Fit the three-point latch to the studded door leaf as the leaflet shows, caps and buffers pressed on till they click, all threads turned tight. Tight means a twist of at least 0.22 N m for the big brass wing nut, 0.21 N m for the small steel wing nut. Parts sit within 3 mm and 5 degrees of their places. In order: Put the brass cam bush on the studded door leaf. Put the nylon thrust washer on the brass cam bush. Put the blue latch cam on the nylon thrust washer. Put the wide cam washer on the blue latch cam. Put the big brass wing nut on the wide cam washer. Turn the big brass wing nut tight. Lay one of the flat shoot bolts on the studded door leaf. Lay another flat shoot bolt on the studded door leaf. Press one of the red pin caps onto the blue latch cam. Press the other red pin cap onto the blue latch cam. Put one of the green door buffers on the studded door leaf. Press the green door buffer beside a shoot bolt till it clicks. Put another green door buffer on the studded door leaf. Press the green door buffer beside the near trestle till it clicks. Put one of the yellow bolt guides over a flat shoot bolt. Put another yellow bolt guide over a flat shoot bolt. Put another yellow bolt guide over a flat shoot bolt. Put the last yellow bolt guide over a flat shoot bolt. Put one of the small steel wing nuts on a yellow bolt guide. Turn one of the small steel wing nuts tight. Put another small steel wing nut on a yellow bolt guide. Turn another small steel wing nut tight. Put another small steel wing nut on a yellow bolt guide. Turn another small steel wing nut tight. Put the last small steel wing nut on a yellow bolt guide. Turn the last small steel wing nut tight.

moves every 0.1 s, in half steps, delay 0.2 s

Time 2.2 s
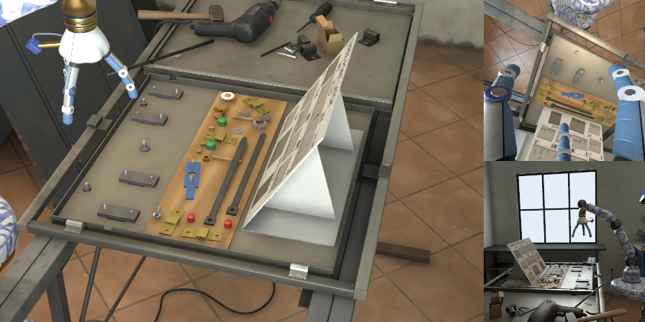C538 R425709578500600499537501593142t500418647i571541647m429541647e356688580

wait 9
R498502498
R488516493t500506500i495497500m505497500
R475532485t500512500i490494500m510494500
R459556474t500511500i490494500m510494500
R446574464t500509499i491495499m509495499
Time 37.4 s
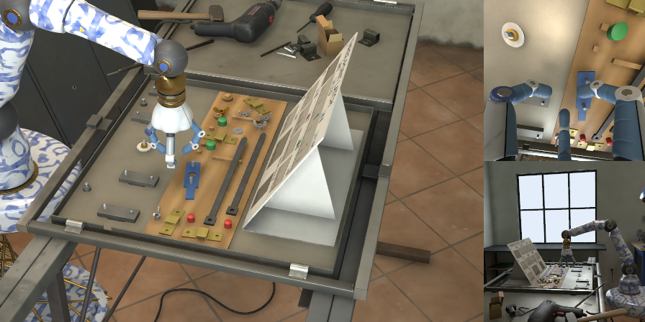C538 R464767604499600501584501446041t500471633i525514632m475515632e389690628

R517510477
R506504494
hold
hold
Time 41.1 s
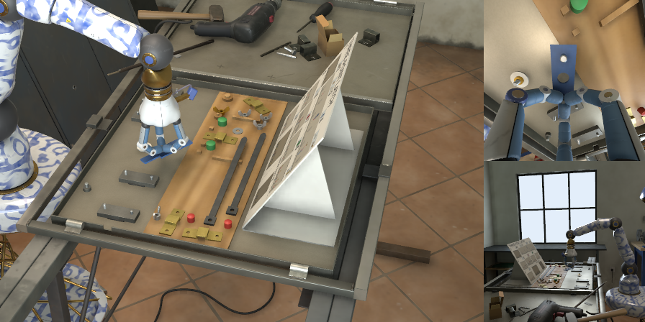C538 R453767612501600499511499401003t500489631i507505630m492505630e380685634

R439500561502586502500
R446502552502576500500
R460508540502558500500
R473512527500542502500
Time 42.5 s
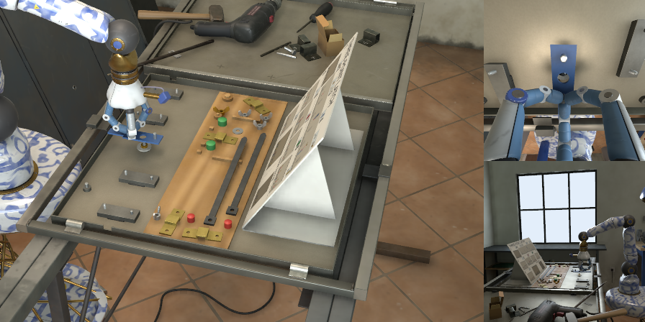C538 R435769630500600499429499430003t500489631i507505630m492505630e359682641

R500516500
R500512500
R500506500
hold
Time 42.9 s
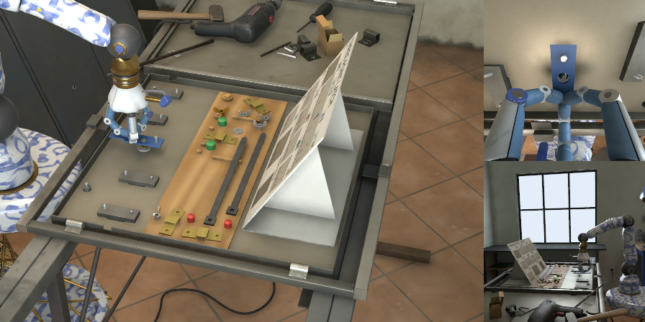C538 R435772630499600499430499429003t500489631i507505630m492505630e361682641

hold
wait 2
R500500498
R500502498
R500504500
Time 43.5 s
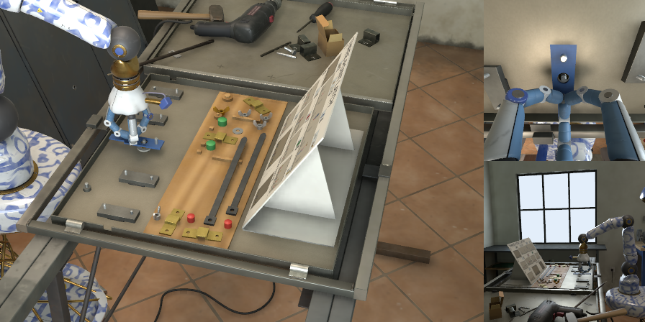C538 R435773630500600499430499429003t500489631i507505630m492505630e361682641

R500504500
R500506500
R500506500
R500506500
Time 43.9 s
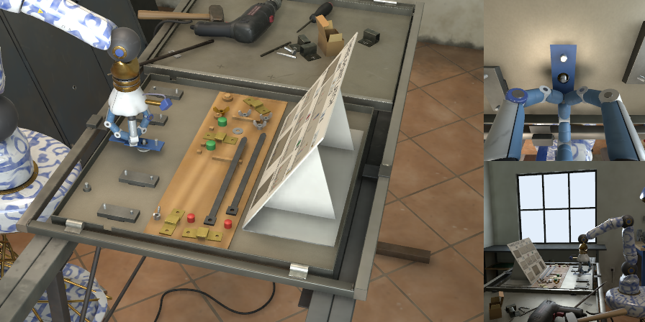C538 R436773630500600499430499429003t500489631i507505630m492505630e361682641

R500504500
hold
R500500500
hold
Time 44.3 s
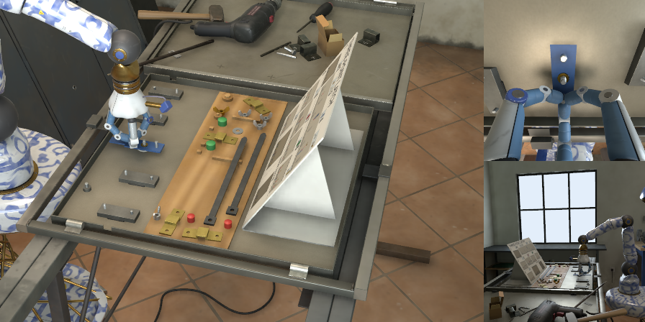C538 R435775630499600499430499429003t500489631i507505630m492505630e362682641

hold
Rt500507495i491495493m509495492
Rt500500501i499500500m501500500
Rt500499500i501500500m499500500
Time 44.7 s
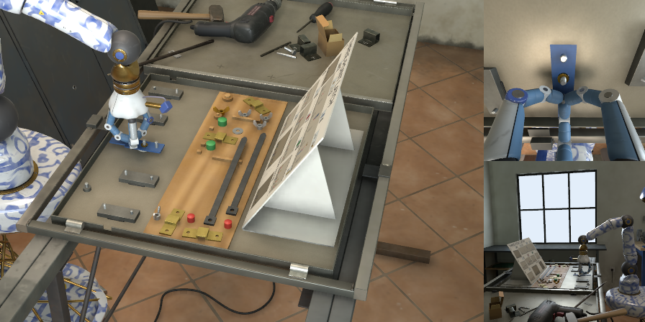C538 R435775630500600499430499429003t500489631i507505630m492505630e362682641

Rt500498500i502501500m499501500
Rt500498499i502501500m498501500
Rt500497500i502501500m498501500
Rt500497500i502501500m497501500
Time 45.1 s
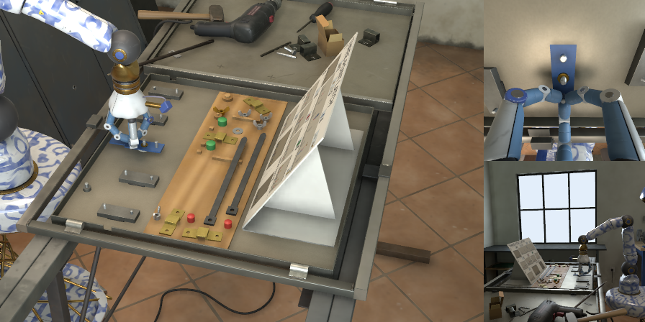C538 R435775630500600499430499429006t500487632i509505630m491505631e362682641

Ri503502501m497502501
Ri504502501m497502501
Rt500499501i503501502m497502502
hold
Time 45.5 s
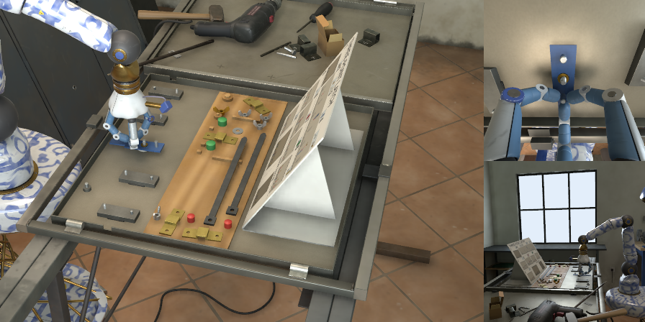C538 R435775630500600499430499429012t500484632i511507630m489507631e362682641

Ri501501501
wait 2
R500494500t500495500i505503500m495503500
R500486500t500492500i508504500m493504500
R500476500
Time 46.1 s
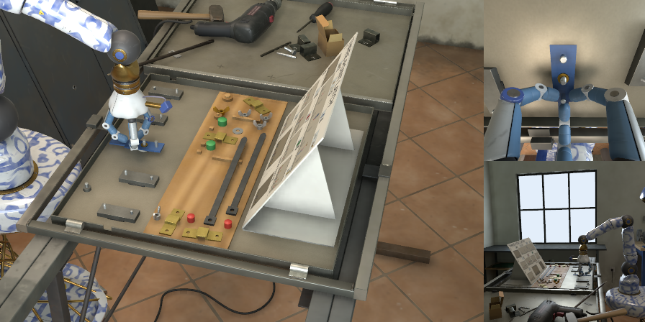C538 R435775630500600499430499429017t500483633i514509632m486509633e362682641

R502470500500502500500m496502500
R518468501500506500500
R538470504500510500500
R566482509502518500500
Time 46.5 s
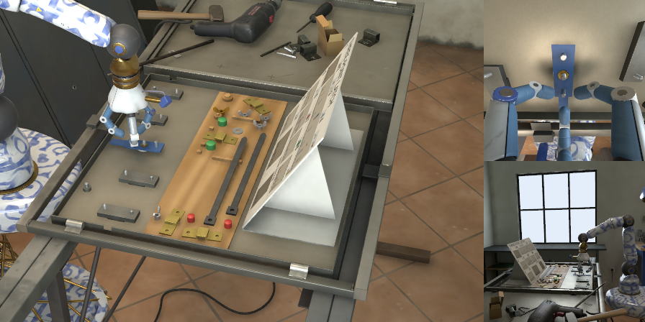C538 R436770630500600499429499430033t500475632i522512632m479512633e361682641

R591492512502524500500
R613500515500530500500
R627502516500534500500
R633502518500536498500
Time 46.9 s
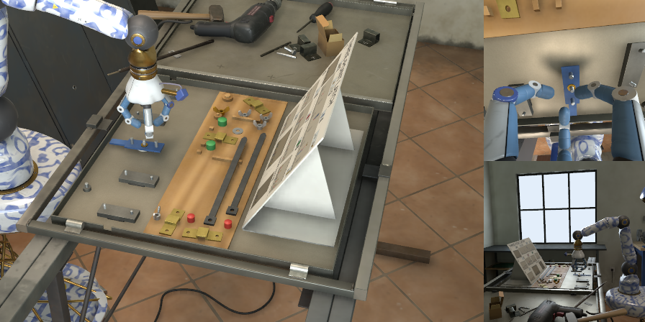C538 R448766632499600500421499438034t500475633i522513632m478513633e371683640

R633502516500534498500
R621510515500532498500
R605520513500528496500
R579522510500522496500
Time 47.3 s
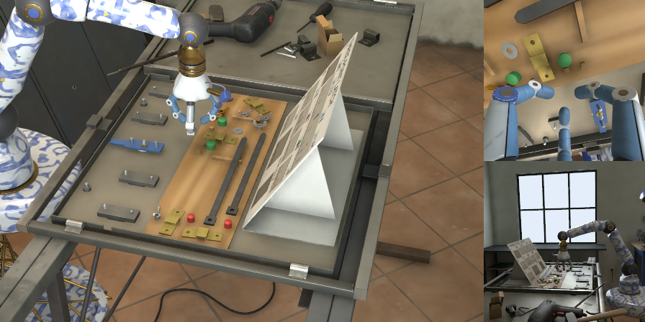C538 R478766636499600500408499462034t500475633i522513632m478513633e402695638

R554518508500514496500
R530510503500508498500
hold
hold
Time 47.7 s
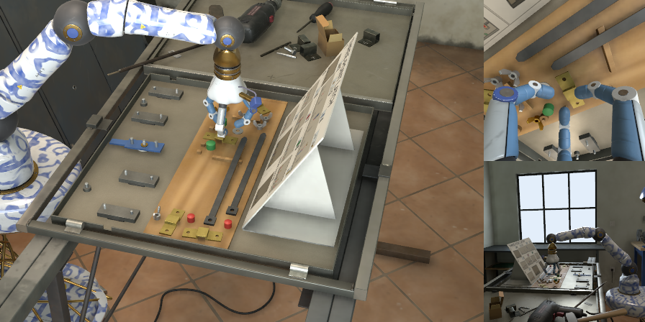C538 R492770638499600500403499475034t500475633i522513632m478513633e412703639

hold
hold
R500506500
R502512500500500498500
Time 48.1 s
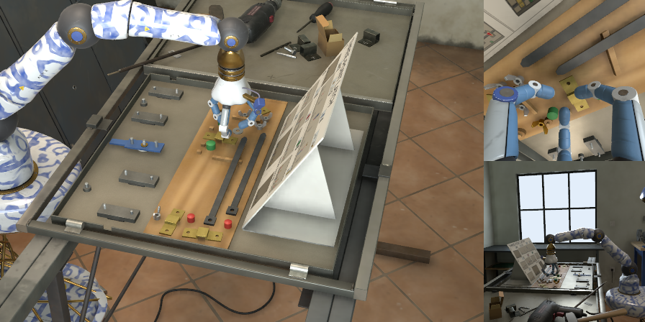C538 R494770638500600500403500476034t500475633i522513632m478513633e413704639

R502518498
R502518498
R500518500
R500512500
